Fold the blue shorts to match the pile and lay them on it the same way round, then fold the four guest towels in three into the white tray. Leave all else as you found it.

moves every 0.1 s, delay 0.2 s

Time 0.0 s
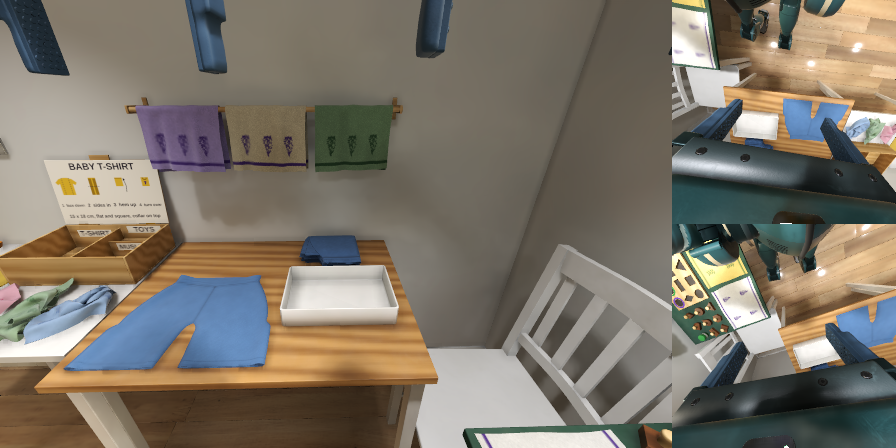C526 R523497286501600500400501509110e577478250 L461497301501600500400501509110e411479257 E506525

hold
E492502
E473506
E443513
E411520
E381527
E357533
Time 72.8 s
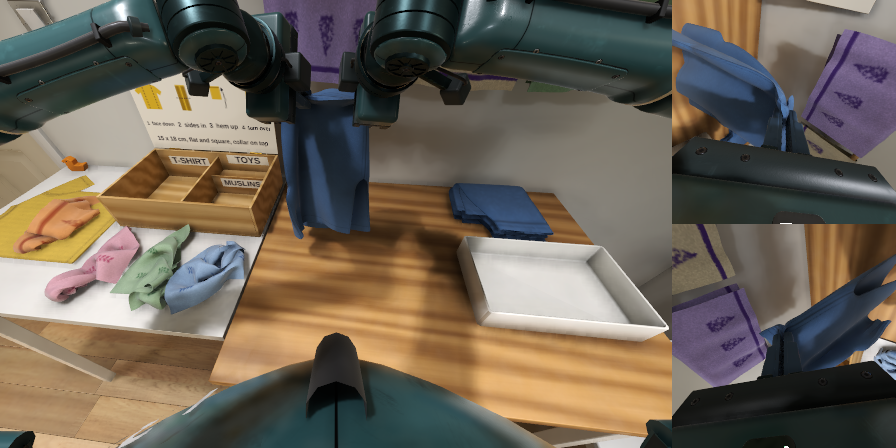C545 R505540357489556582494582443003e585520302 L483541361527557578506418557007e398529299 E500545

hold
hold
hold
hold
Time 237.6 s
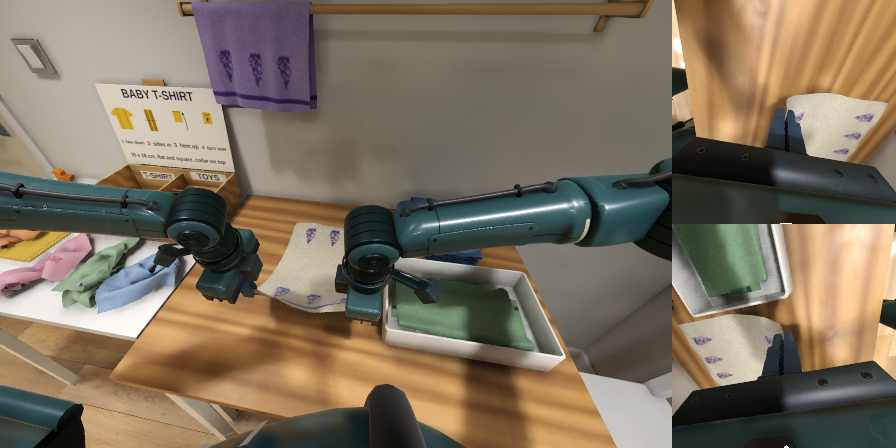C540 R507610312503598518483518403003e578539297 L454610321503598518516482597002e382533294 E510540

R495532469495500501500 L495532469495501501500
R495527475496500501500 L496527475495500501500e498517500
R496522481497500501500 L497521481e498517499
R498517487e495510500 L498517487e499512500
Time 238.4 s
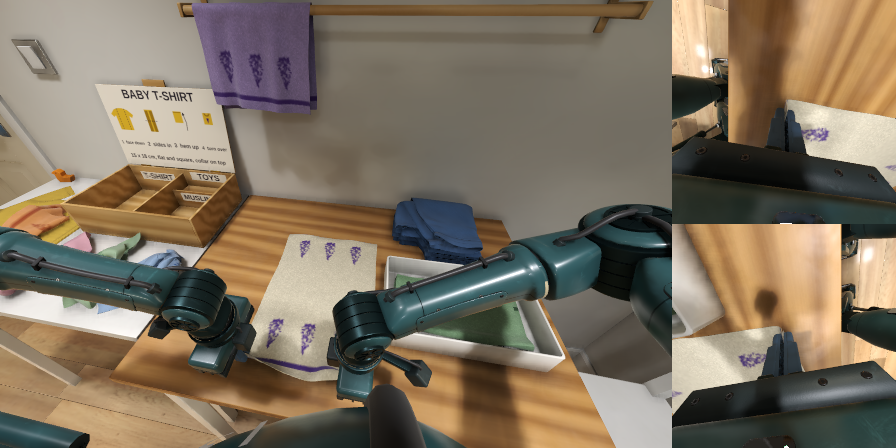C540 R504630295502599510483510402003e574552298 L451630304501599511517489598002e382545294 E510540

hold
L500501500
R500501499500500500513 L500501499500500500513
R500500498 L499501498499500500500
R500500496499500500526 L499500496499500500525
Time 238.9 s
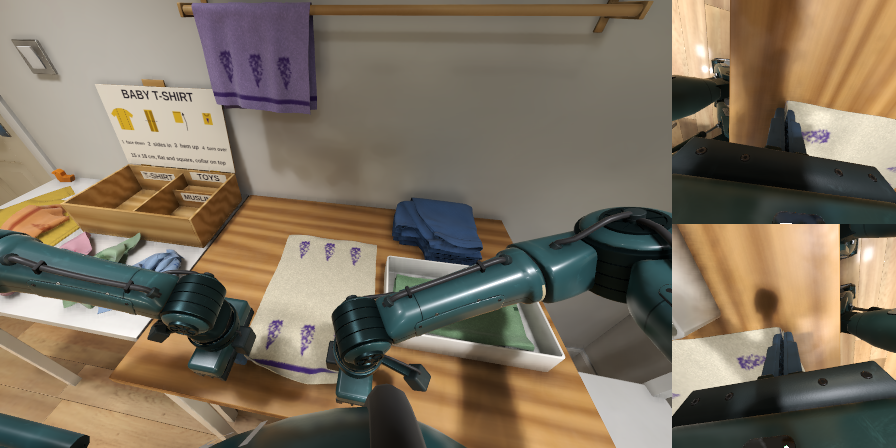C540 R504630294501599510483511402004e574552298 L451630303502599511517489598005e381545294 E510540

R500498497 L500498497499500500500
R500496498498500500515 L500496498499500500514
R500488499498500500500 L500488500498500500500
R500480501498500500507 L500480500498500501507
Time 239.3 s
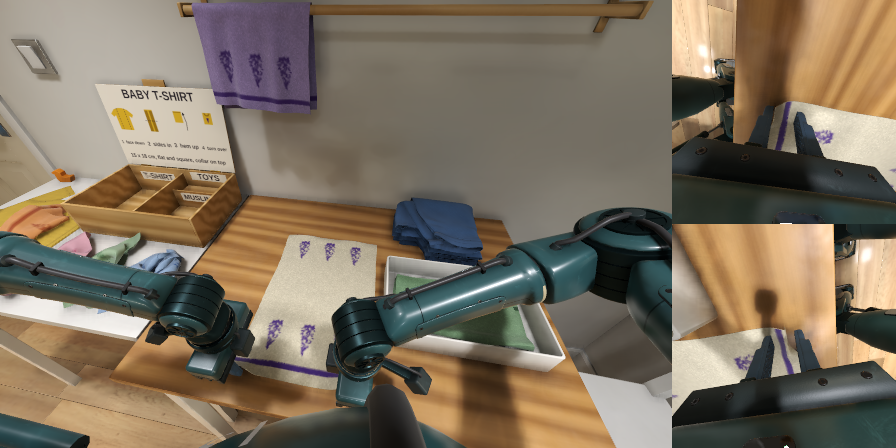C540 R504630293501600509483509402037e574552298 L451630302502600509517491598037e381545293 E510540

R500474502498500501500 L500474502498500501500
R501473504497500501500 L500474504498500500500
R501478507 L501478507497500500500
R502484511498500500500 L502484511
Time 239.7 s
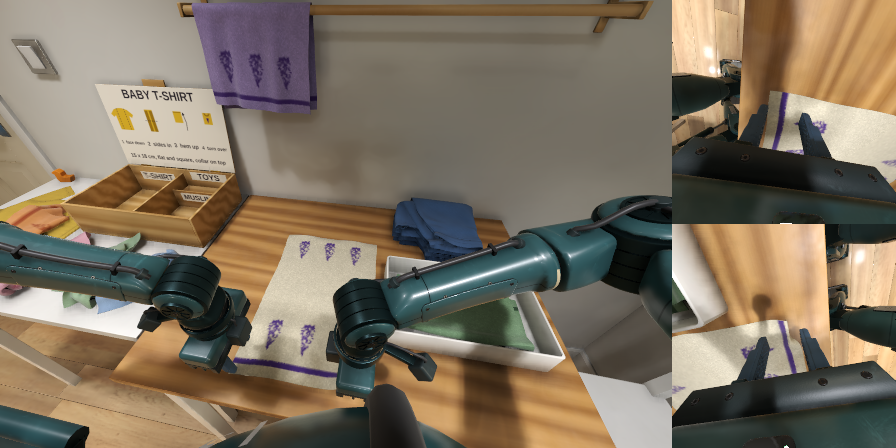C540 R504620294500600506483506402044e576547298 L451620303501600506517494598044e379541291 E510540

R503487518498500500500 L504487518498500501500
R505488524498500500503 L504489523498500501500
R505490529498500500500 L505490529e509491510
R506493533498500500500 L505492534498500500500e512491512
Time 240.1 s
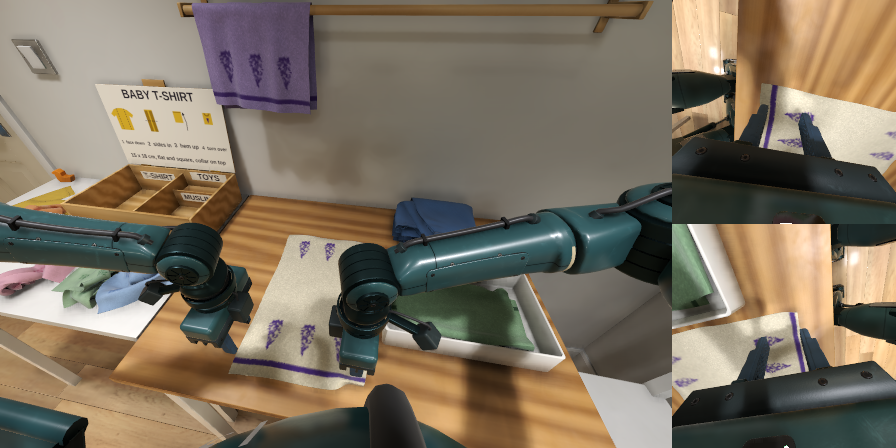C540 R505614301500600503483503401047e579544297 L452614310500600503517497599044e381538293 E510540

R507495539498500500500 L506495540e516493515
R507496540e499498501 L507497540498500501500
R504498526499500500500e499498501 L505498526
R502499510e500498500 L502499510500500500500
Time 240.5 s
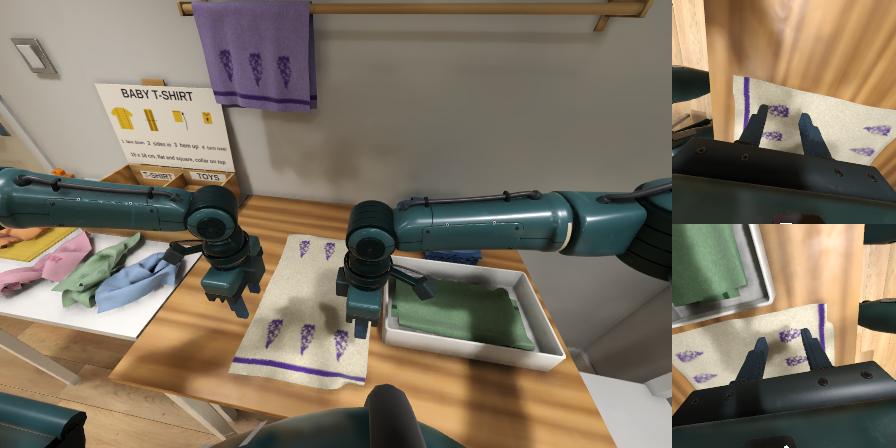C540 R508611316500600500483500401047e579543297 L455611325500600500517500599044e387534299 E510540

Re500500500
hold
R500501500 L500501500
R501507500 L500506500
